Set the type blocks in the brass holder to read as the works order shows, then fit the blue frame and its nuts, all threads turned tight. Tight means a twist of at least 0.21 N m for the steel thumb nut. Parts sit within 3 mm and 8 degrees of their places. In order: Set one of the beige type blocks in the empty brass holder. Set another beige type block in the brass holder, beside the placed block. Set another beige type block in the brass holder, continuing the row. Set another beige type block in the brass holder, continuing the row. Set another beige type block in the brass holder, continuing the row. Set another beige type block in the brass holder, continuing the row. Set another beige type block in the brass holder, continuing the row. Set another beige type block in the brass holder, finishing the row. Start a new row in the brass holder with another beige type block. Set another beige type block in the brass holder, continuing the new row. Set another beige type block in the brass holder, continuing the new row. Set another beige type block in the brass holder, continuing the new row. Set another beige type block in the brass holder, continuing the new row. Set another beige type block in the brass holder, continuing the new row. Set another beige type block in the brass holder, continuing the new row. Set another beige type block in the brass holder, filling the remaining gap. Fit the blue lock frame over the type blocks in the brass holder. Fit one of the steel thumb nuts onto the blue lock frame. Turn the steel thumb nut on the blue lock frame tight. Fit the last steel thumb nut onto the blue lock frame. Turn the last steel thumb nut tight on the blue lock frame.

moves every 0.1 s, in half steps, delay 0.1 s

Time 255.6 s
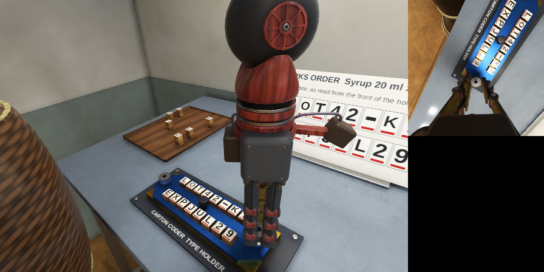C528 R515572311500600500516500599026e483403308

hold
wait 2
R498498501
R500498502
hold
hold
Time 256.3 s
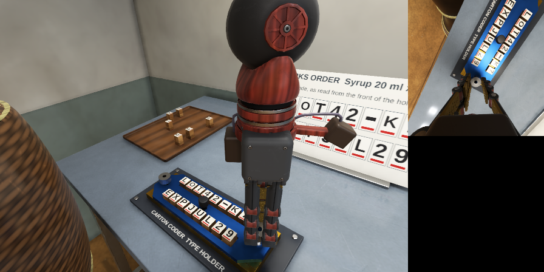C528 R516572311500600500516500599026e484403308

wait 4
R496498499
R496502499
R496504499
R498506500
R499506498
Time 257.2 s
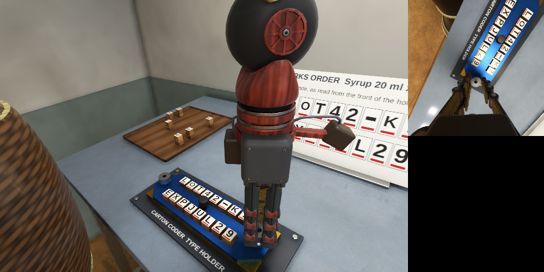C528 R516573311500600500517500599026e484404308

R499506498
R498504500
hold
hold
R498500500500522500500
